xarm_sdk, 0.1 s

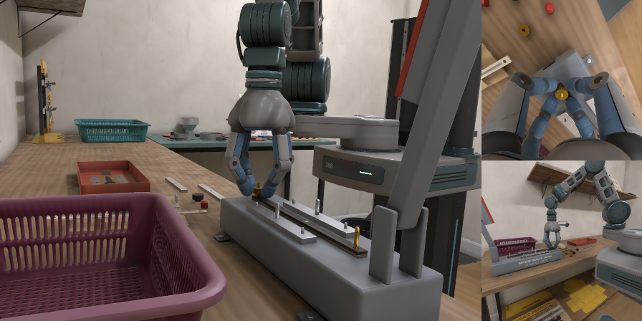R 482 125 88, 0 0 -100, -2 100 0, 27, tips 0 -23 157, 23 0 157, 0 23 157, -23 0 157. Camera 871 664 230, -54 -83 -15, -84 54 3
arm.set_servo_cartesian([481.7, 124.7, 87.9, 179.9, 0.2, -178.6])
arm.set_gripper_position(142)
arm.move_thumb(0.0, -23.0, 157.5)
arm.move_index(23.1, 0.0, 157.5)
arm.move_middle(0.0, 22.7, 157.1)
arm.move_ring(-22.8, 0.0, 157.0)

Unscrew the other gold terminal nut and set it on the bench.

arm.set_servo_cartesian([481.8, 124.7, 87.8, 179.9, 0.2, -206.1])
arm.move_thumb(0.0, -23.2, 157.6)
arm.move_index(22.7, 0.0, 157.0)
arm.move_middle(0.0, 23.1, 157.3)
arm.move_ring(-22.6, 0.0, 156.6)
